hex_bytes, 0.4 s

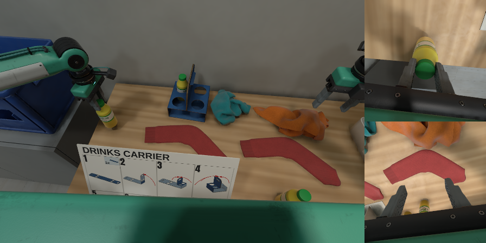R 448 417 337, 0 100 0, 98 0 -19, 70. L -306 510 422, -1 100 0, -19 0 -98, 33. Base. Camera 682, 0 83 56, 100 0 0

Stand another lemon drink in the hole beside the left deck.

7FD7FF7FE8008008005E2B206485EC800800800FFF800800800
